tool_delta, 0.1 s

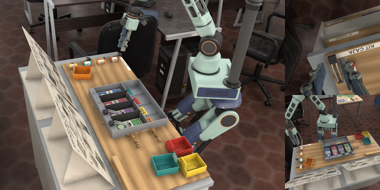R -45 1025 1824, -25 96 -11, 39 0 -92, 35. Base. Camera 1103, 4 60 80, 100 -7 0

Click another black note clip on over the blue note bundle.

R501501513500500498500
